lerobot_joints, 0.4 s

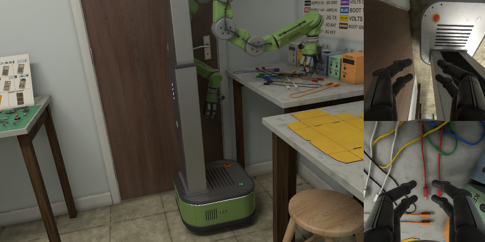R joints 5 -4 48 68 120 147 100, 506 -238 897, 0 0 -100, 97 26 0, 30, tips 18 -23 146, 18 23 146, -18 23 146, -18 -23 147. L joints -9 -47 13 87 160 80 -105, 56 192 600, -25 0 -97, 0 -100 0, 50, tips 18 33 146, 18 -33 146, -18 -33 146, -18 33 146. Torso joints 744. Base. Camera -407 -1714 1305, 14 93 -35, 98 -19 -10
{"right_j1.pos": 5.3, "right_j2.pos": -4.1, "right_j3.pos": 48.1, "right_j4.pos": 68.4, "right_j5.pos": 120.3, "right_j6.pos": 147.3, "right_j7.pos": 99.9, "right_grip.pos": 24, "right_thumb_x.pos": 18.3, "right_thumb_y.pos": -22.9, "right_thumb_z.pos": 146.5, "right_index_x.pos": 18.4, "right_index_y.pos": 22.9, "right_index_z.pos": 146.3, "right_middle_x.pos": -18.4, "right_middle_y.pos": 22.9, "right_middle_z.pos": 146.5, "right_ring_x.pos": -18.4, "right_ring_y.pos": -23.2, "right_ring_z.pos": 146.5, "left_j1.pos": -8.9, "left_j2.pos": -46.8, "left_j3.pos": 13.3, "left_j4.pos": 86.8, "left_j5.pos": 159.6, "left_j6.pos": 79.8, "left_j7.pos": -104.9, "left_grip.pos": 40, "left_thumb_x.pos": 18.4, "left_thumb_y.pos": 33.1, "left_thumb_z.pos": 146.4, "left_index_x.pos": 18.4, "left_index_y.pos": -32.9, "left_index_z.pos": 146.4, "left_middle_x.pos": -18.4, "left_middle_y.pos": -32.9, "left_middle_z.pos": 146.4, "left_ring_x.pos": -18.4, "left_ring_y.pos": 32.9, "left_ring_z.pos": 146.4, "t1.pos": 743.7, "forward.pos": 0.0, "left.pos": 0.0, "turn_left.pos": 0.0}

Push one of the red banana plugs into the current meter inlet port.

{"right_j1.pos": 5.4, "right_j2.pos": -1.3, "right_j3.pos": 40.4, "right_j4.pos": 69.9, "right_j5.pos": 125.7, "right_j6.pos": 140.3, "right_j7.pos": 105.7, "right_grip.pos": 17, "right_thumb_x.pos": 18.2, "right_thumb_y.pos": -17.9, "right_thumb_z.pos": 146.4, "right_index_x.pos": 18.4, "right_index_y.pos": 18.9, "right_index_z.pos": 146.3, "right_middle_x.pos": -18.4, "right_middle_y.pos": 17.9, "right_middle_z.pos": 146.5, "right_ring_x.pos": -18.4, "right_ring_y.pos": -18.2, "right_ring_z.pos": 146.5, "left_j1.pos": -8.8, "left_j2.pos": -46.8, "left_j3.pos": 13.3, "left_j4.pos": 86.8, "left_j5.pos": 159.6, "left_j6.pos": 79.8, "left_j7.pos": -105.0, "left_grip.pos": 40, "left_thumb_x.pos": 18.4, "left_thumb_y.pos": 32.9, "left_thumb_z.pos": 146.3, "left_index_x.pos": 18.4, "left_index_y.pos": -32.6, "left_index_z.pos": 147.0, "left_middle_x.pos": -18.4, "left_middle_y.pos": -32.6, "left_middle_z.pos": 147.0, "left_ring_x.pos": -18.4, "left_ring_y.pos": 32.6, "left_ring_z.pos": 147.0, "t1.pos": 743.8, "forward.pos": 0.2, "left.pos": 0.0, "turn_left.pos": 0.0}
